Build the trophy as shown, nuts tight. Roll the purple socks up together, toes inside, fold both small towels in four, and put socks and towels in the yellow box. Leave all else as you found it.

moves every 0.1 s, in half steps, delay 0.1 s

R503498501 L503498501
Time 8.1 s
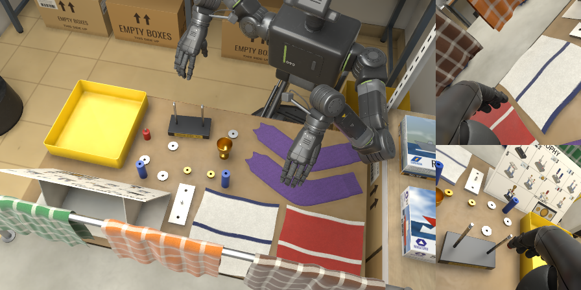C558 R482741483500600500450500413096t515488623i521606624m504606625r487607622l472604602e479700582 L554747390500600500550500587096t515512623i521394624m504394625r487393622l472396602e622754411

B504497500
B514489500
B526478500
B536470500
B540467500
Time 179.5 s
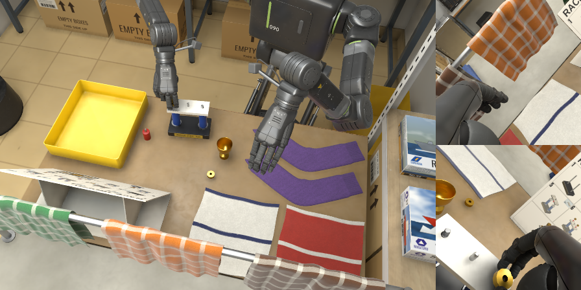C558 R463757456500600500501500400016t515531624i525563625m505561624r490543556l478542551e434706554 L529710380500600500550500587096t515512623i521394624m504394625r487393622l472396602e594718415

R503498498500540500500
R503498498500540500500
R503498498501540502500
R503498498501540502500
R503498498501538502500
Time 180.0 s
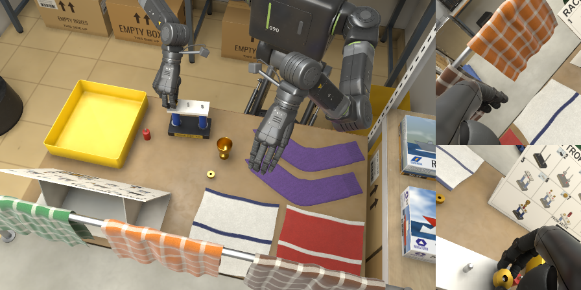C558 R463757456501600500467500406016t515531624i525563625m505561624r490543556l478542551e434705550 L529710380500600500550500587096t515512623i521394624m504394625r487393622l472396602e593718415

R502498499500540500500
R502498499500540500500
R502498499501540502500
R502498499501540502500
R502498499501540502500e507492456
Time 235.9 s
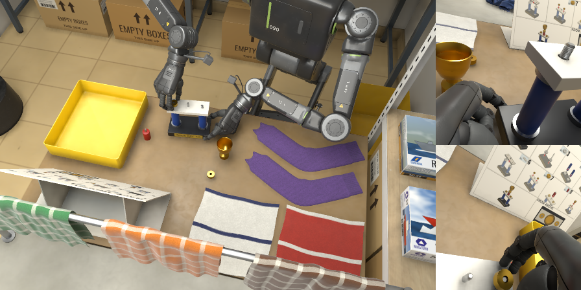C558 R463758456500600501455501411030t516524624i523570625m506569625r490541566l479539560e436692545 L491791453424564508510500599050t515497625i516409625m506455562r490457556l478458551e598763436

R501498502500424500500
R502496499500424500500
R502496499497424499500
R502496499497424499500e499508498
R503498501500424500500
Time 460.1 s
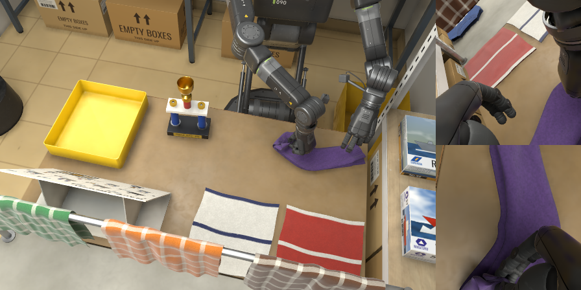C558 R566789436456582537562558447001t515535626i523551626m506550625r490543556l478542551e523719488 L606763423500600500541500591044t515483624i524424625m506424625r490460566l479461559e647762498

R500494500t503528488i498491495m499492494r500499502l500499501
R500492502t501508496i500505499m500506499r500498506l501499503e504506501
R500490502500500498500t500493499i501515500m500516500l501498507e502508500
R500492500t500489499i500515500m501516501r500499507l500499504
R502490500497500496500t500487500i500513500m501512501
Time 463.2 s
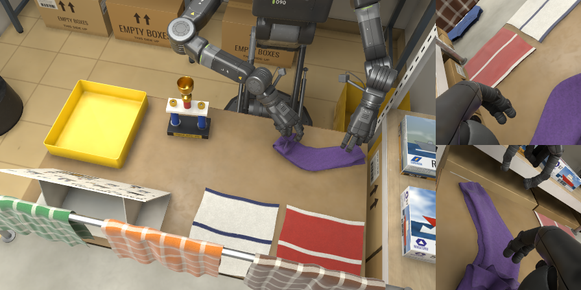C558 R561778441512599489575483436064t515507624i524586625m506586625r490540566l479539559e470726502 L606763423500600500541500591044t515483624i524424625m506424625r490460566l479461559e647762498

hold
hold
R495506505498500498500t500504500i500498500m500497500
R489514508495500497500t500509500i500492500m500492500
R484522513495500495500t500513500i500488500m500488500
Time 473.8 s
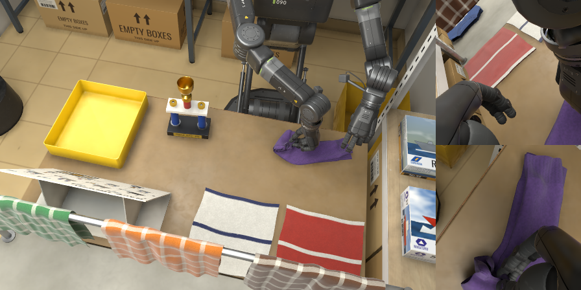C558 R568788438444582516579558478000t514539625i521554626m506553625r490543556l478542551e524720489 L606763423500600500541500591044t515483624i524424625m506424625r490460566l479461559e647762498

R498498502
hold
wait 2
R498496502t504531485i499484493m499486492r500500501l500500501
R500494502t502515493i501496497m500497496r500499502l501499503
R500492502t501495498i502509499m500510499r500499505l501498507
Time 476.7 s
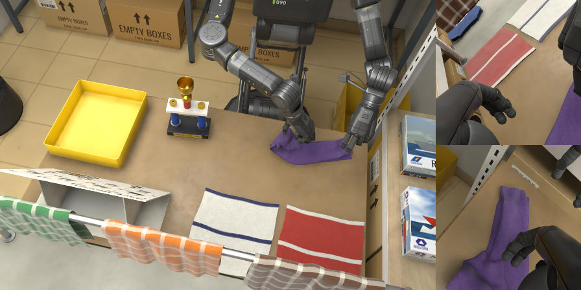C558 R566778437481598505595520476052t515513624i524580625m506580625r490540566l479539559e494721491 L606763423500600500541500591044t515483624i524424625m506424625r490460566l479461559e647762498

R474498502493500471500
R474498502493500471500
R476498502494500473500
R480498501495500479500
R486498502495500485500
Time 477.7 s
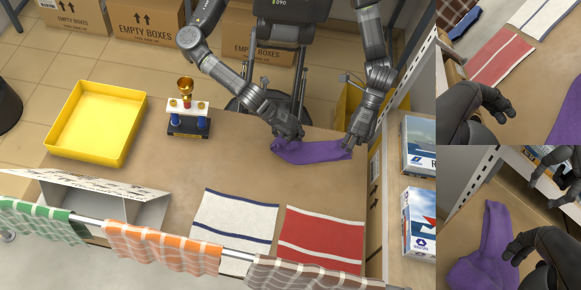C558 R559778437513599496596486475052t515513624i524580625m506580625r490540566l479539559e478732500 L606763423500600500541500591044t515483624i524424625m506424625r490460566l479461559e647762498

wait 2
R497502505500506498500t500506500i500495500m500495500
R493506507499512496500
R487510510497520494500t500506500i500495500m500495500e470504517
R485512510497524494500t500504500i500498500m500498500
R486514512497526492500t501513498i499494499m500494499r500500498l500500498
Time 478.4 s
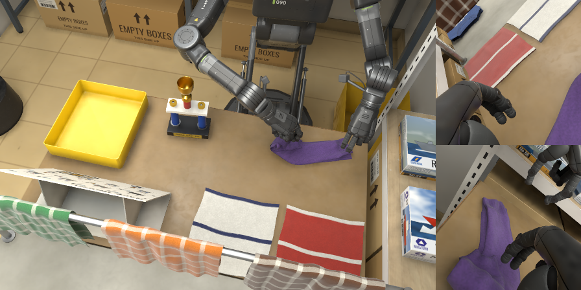C558 R558779437515599495594484469042t515519624i524575625m506576625r490540566l479539559e475733502 L606763423500600500541500591044t515483624i524424625m506424625r490460566l479461559e647762498

R486514512497524492500t500502500i500498500m500498500r499500500l500500501
R488516512497522492500t500497500i500500501r500500501l500500501
R489518510497520494500i501502501m500502501r500500501
R491524508497514496500m500501500
R495526505498508498500
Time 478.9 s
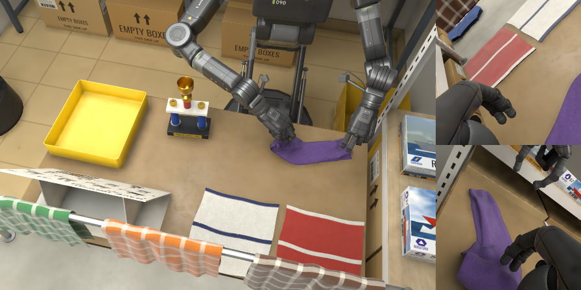C558 R555783440519598489584478451037t515521624i524573626m506573625r490540566l478539560e467736508 L606763423500600500541500591044t515483624i524424625m506424625r490460566l479461559e647762498

R498526502
R500522502
R500516502500500500500
R500510502
hold
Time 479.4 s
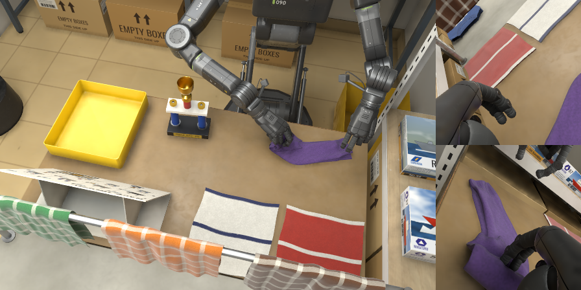C558 R554789440519597487582477448038t515520624i524573626m506573625r490540566l478539560e467739509 L606763423500600500541500591044t515483624i524424625m506424625r490460566l479461559e647762498

hold
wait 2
R502500502t500503500i500496499m500498500
R504502499500500502500t500505500i500493499m500495500
R506502499500500498500i500494500
R504500497497500492500t500504500i500496500m500495500
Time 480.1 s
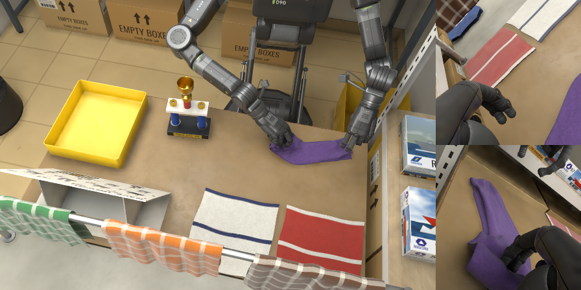C558 R555790440519597488582478448031t515523624i524569625m506570625r490540566l478539560e468739509 L606763423500600500541500591044t515483624i524424625m506424625r490460566l479461559e647762498

R504500499492500489500t500503500i500496500m500495500
R502502500490500487500t500503500i500495500m500495500
R502502500489500482500t500503500i500495500m500495500
R502504500489500480500t500504500i500495500m500495500
R502504500492502485500i500495500m500495500
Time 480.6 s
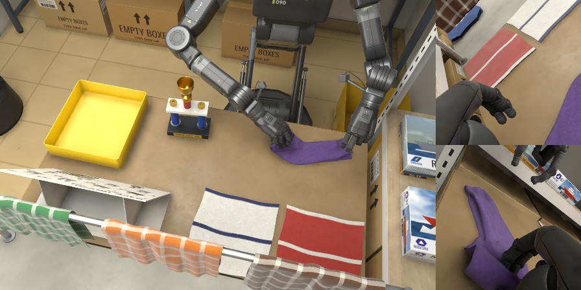C558 R556790439530594481579465450019t515528624i524562625m506563625r490540566l478539560e467743512 L606763423500600500541500591044t515483624i524424625m506424625r490460566l479461559e647762498

Rt500503500i499495500m500495500
Rt500503501i499494500m500495500
Ri500494500m500495500
Rt500504500i500493499m500494499
Rt500506500i500492499m500494499
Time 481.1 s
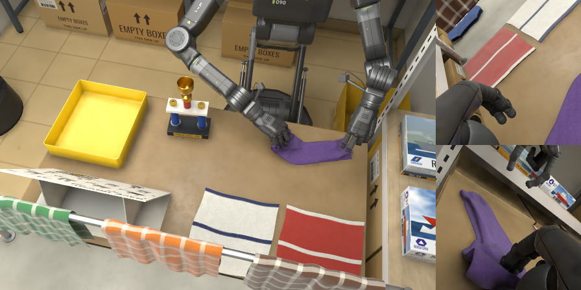C558 R557790439534592479577460451009t515532625i524556626m506557626r490540566l478539560e467745514 L606763423500600500541500591044t515483624i524424625m506424625r490460566l479461559e647762498

Rt500502499i499492498m500493499
Ri499497499m500493499
Rt500504499i498496499m500497499
Rt501518495i497490496m499493495r500500499l500500499
Rt503529490i495484494m498488492r500500497l501500497
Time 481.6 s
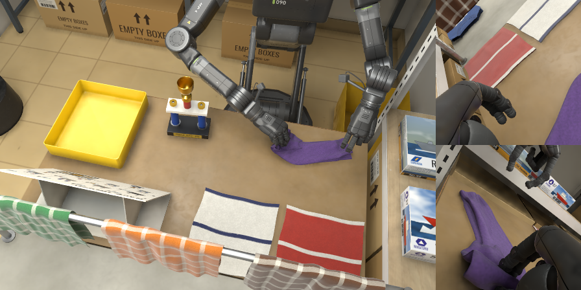C558 R557790438534592479577460451008t515531625i525554627m507554627r490540566l478539560e467745514 L606763423500600500541500591044t515483624i524424625m506424625r490460566l479461559e647762498

R498504502t504537484i494481491m498483490
Rr500500497l501501497
Ri495481491r500500497l501500498
Rl500500498
Rr500500497l500500498
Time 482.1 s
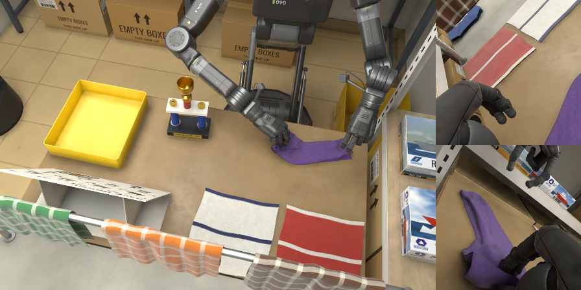C558 R557790438534592479577460451005t515533625i524552626m507553626r490540561l479540555e467745514 L606763423500600500541500591044t515483624i524424625m506424625r490460566l479461559e647762498

Rl500500498
R498500502503498504500i494480491r500501497l500501498e499488494
R496496503506498509500l500501498
R493490505508500515500r500501498l500501498
R489488508511500518500t504536484r500501498
R483488509511500520500l500501499
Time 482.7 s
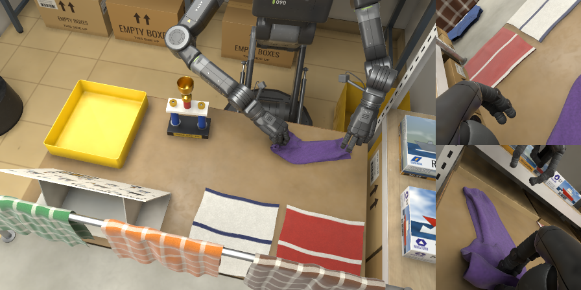C558 R556789439527595483580468449005t516533625i526551626m507553626r490541557l478541552e467742512 L606763423500600500541500591044t515483624i524424625m506424625r490460566l479461559e647762498

R480490511511498518500r500501499
R478494512509496517500i493482492r499502499
R478496512509496517500
R478496514509498517500
R478494512510498515500i494481491
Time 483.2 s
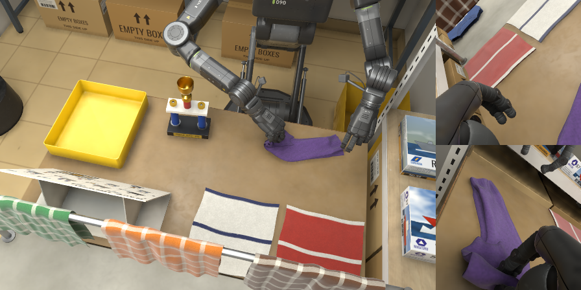C558 R550788442513599492585485449005t515532625i524552626m507553626r490543556l478542551e466736509 L606763423500600500541500591044t515483624i524424625m506424625r490460566l479461559e647762498

R482496511508498513500
R487496508506498509500
R495494507506498509500
R500490502506496509500
R508482499508494515500
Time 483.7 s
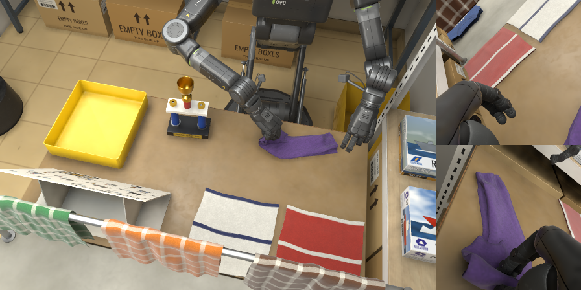C558 R546788444503600498586496450004t515532625i525551626m507552625r490543556l478542551e465732508 L606763423500600500541500591044t515483624i524424625m506424625r490460566l479461559e647762498

R510476496511492520500m497483491
R514474498512490524500
R515476496512488524500t504538483
R518476497510486525500
R519478495510486525500
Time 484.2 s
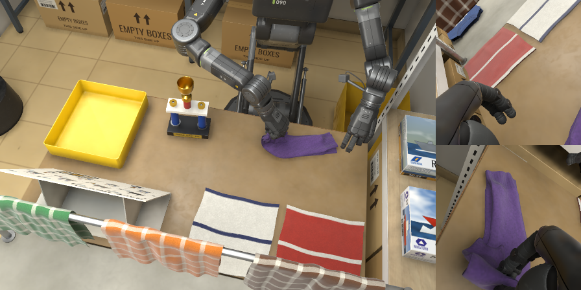C558 R548783443485599507589517458004t516531625i524550626m508551625r490543556l478542551e474726500 L606763423500600500541500591044t515483624i524424625m506424625r490460566l479461559e647762498

R521480495510484525500
R523484494510484525500
R525486494508482525500
R526490496506482523500
R526496496505480521500
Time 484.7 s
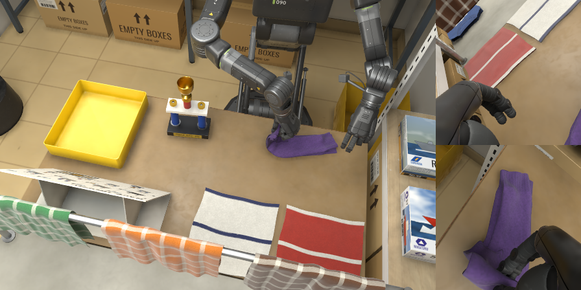C558 R553779441463592511588539472004t516531625i524550626m508551625r490543556l478542551e489719492 L606763423500600500541500591044t515483624i524424625m506424625r490460566l479461559e647762498

R526500496503478520500
R527502494503478520500
R529506493503476520500
R531514493503476518500
R531520493500476514500
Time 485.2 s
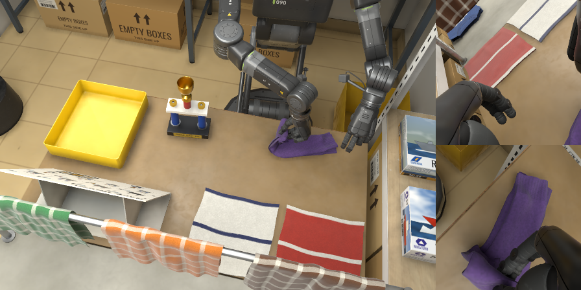C558 R560780439446584506583554491004t517531626i524550626m507550625r490543556l478542551e507717488 L606763423500600500541500591044t515483624i524424625m506424625r490460566l479461559e647762498

R530526495500480510500
R524526496499484508500
R516522497499488504500
R510516498
R504510499500496500500
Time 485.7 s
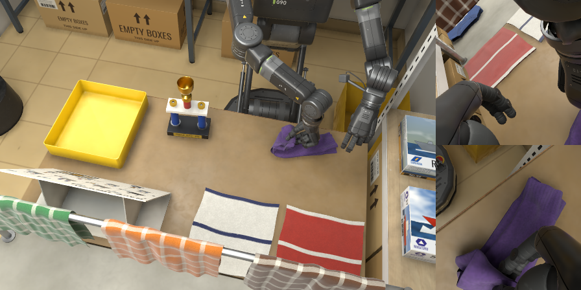C558 R566786437440580498580560503004t517531626i524550626m507550625r490543556l478542551e522719488 L606763423500600500541500591044t515483624i524424625m506424625r490460566l479461559e647762498

hold
hold
hold
hold
R492490503500502498500e489490498
R485484506499506494500e470486493
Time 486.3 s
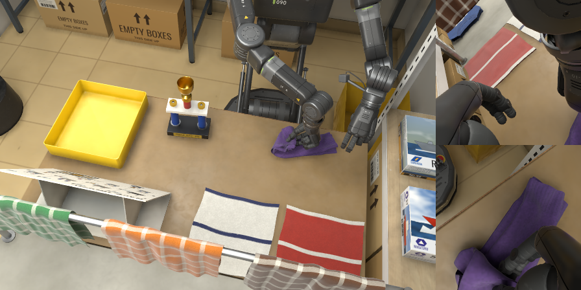C558 R567787437440580497580560504004t517531626i524550626m507550625r490543556l478542551e524720489 L606763423500600500541500591044t515483624i524424625m506424625r490460566l479461559e647762498

R477476508498510490500
R471476511500514486500
R469478509499518482500
R467486511499522478500
R467490511498524476500
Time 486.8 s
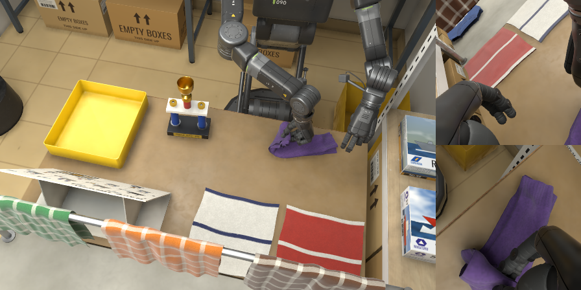C558 R561782438449586503586551494004t517531626i524550626m507550625r490543556l478542551e511718488 L606763423500600500541500591044t515483624i524424625m506424625r490460566l479461559e647762498

R467492511498522476500
R471494511496522476500
R471500511494520477500
R471506511494520475500
R473508508492520475500
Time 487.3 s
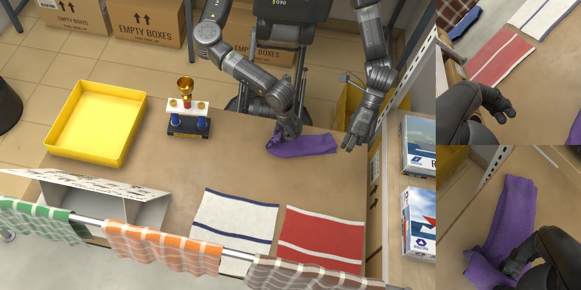C558 R555782441469595507592532476004t516531626i524550626m508551625r490543556l478542551e491721491 L606763423500600500541500591044t515483624i524424625m506424625r490460566l479461559e647762498

R473508510492520475500
R473508510492518475500
R473510510492518473500e439524538
R477512510490516473500e444524539
R479514509488514474500m497484490
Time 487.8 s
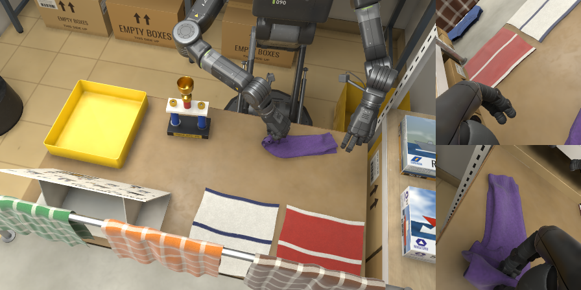C558 R549785443492600503591509459004t516532625i524550626m508551626r490543556l478542551e475727500 L606763423500600500541500591044t515483624i524424625m506424625r490460566l479461559e647762498

R481516509488512474500
R483514509488510476500
R485512508489508480500
R489508506491506483500
R492504503494504489500t504538483
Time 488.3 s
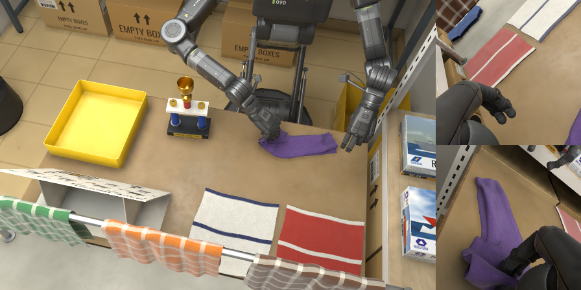C558 R546788444511599493586487451004t515532625i525551626m506552626r490543556l478542551e464734510 L606763423500600500541500591044t515483624i524424625m506424625r490460566l479461559e647762498

hold
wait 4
R500500502
R502502502
hold
R500500502
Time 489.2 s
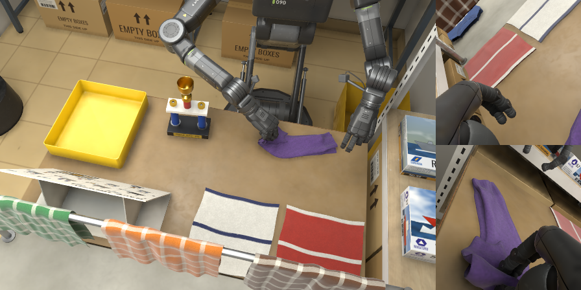C558 R546789444515599492585483450004t515532625i525551626m506552626r490543556l478542551e462736512 L606763423500600500541500591044t515483624i524424625m506424625r490460566l479461559e647762498

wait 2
R498498502t504534485i495484493m499486491r500500501
Rt502517494i499500499m500499496r500499502l500500502
R498496502t501496499i501513500m501515499r500498505l501497505
R498494502t501488500i503517500m501515499r500498509l501497507
R499490504t500485500i501518499m501517500
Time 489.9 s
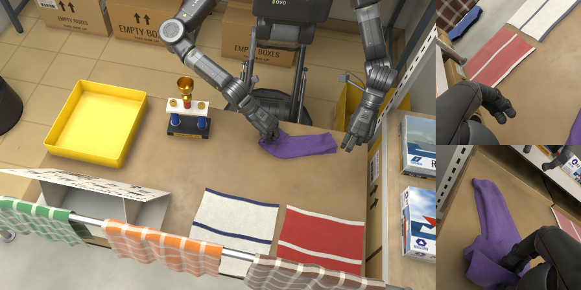C558 R545789444515599492585483450013t515533624i524559626m506561625r490541560l478540554e462736512 L606763423500600500541500591044t515483624i524424625m506424625r490460566l479461559e647762498

R499486504i500511499m500509500l500500504
R498482502t500497500i500503499m500504500
R498480502
R498476502m500499500
R498472502t500501500
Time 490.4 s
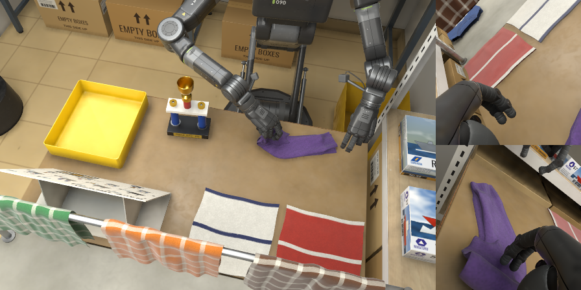C558 R545786445515599492585483450037t515521625i524572625m506573625r490541566l478539560e461735513 L606763423500600500541500591044t515483624i524424625m506424625r490460566l479461559e647762498

R498472502
R499476504
R499486504
R498492502
hold
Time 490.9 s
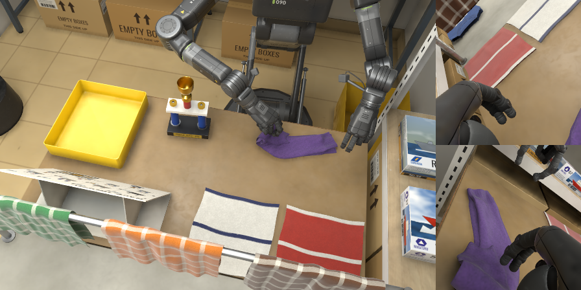C558 R544781445515599492585483450036t515521624i524572625m506572625r490541566l478539560e460732513 L606763423500600500541500591044t515483624i524424625m506424625r490460566l479461559e647762498

hold
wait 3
R502498502500508500500t500502500
R506498501500514500500t501508499i499497500m500497500r500500499l501500499
R510496500500524502500t500502500i500498500m500498500r500499500l501500500
R512494500502530502500t500505499i500497500m500498500e505494493
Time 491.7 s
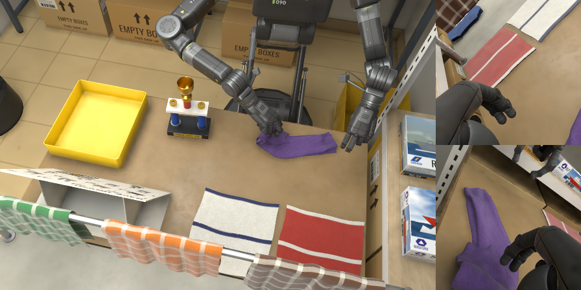C558 R545781445514599491583483446033t515524624i524572625m506571625r490541566l478539560e460732513 L606763423500600500541500591044t515483624i524424625m506424625r490460566l479461559e647762498

R514494500502534502500t500498500i500499500r500500501e509498491
R514496500502536502500t500498500
R516496499503536504500
R516494499503538504500
R514494498502538502500
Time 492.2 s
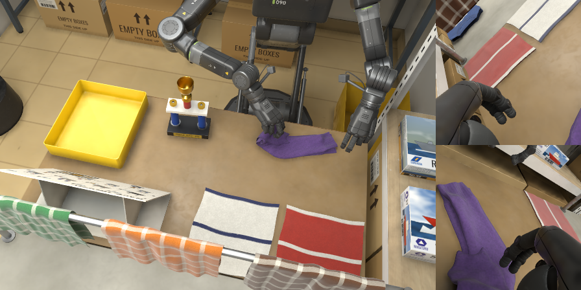C558 R548780444510599490565486425030t515524624i523569625m506570625r490540566l479539560e462733511 L606763423500600500541500591044t515483624i524424625m506424625r490460566l479461559e647762498

R514494500502538502500
R514494500504538501500
R516494499502538502500
R514496498503538504500
R514498500503538504500
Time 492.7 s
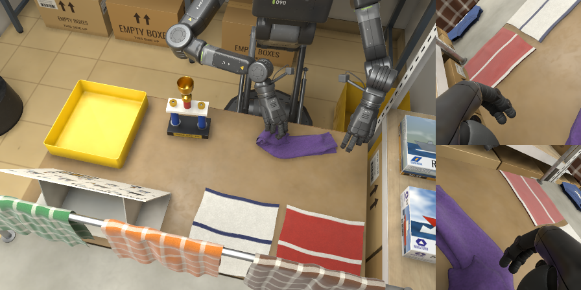C558 R551779443505599490537489408030t515524624i523569625m506570625r490540566l479539560e469738507 L606763423500600500541500591044t515483624i524424625m506424625r490460566l479461559e647762498

R514504500504538501500e543508479
R512512500504536501500
R510520498504536501500
R508526501504534501500
R506528501502528502500
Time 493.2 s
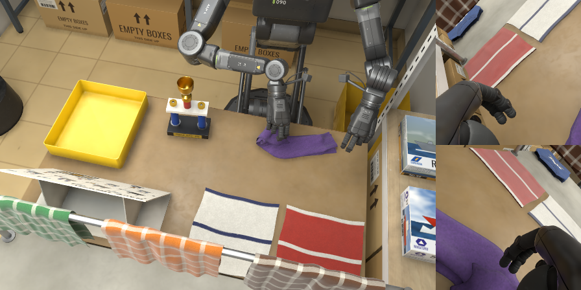C558 R554782443501600493506493400030t515524624i523569625m506570625r490540566l479539560e480741503 L606763423500600500541500591044t515483624i524424625m506424625r490460566l479461559e647762498

R504528501502520502500
R502524502
R500522502
R498518502
R498512502
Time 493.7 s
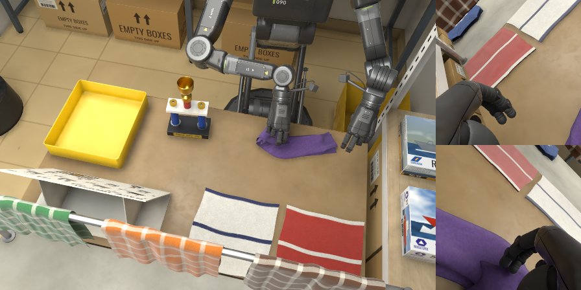C558 R556788443499600495491495401030t515524624i523569625m506570625r490540566l479539560e485745502 L606763423500600500541500591044t515483624i524424625m506424625r490460566l479461559e647762498

hold
hold
hold
Rt500504500i500496500m500496500
R498500502
Ri500495500m500496500
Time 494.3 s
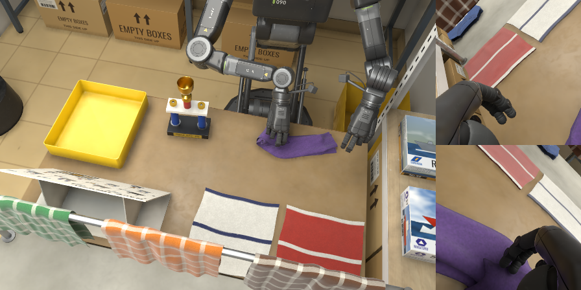C558 R556790443499600495491495401027t515526624i523567625m506568625r490540566l479539560e485746503 L606763423500600500541500591044t515483624i524424625m506424625r490460566l479461559e647762498

Rt500504500i500495500m500496500
Ri500495500m500496500
Rt500504500i500495500m500495500
Rt500504500i500495500m500495500
Rt500504500i500495500m500495500
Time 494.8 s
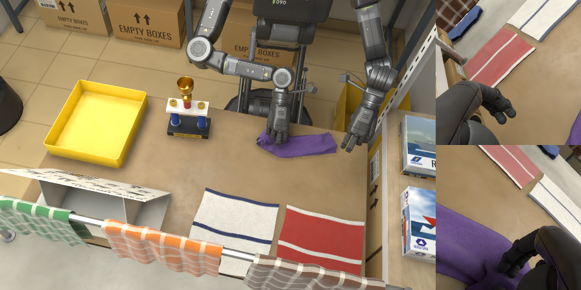C558 R556790443499600495491495401016t515530624i524560626m506562625r490540566l479539560e485746503 L606763423500600500541500591044t515483624i524424625m506424625r490460566l479461559e647762498

Rt500504500i500494500m500495500
Rt500505500i500494500m500495500
Rt500505500i500494500m500495500
Rt500506500i500493499m500495500
Rt500506499i500493498m500494499
